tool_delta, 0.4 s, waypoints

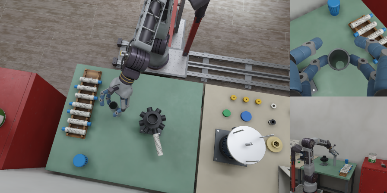R -146 844 222, -46 71 -53, -76 -1 65, 54, tips 18 -35 146, 18 35 147, -18 25 146, -18 -25 146. Base. Camera 1804, 0 95 30, 100 0 0

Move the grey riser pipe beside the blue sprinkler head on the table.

R607418592527501474499t500500500i500499500m500479494r500521493 B500500500
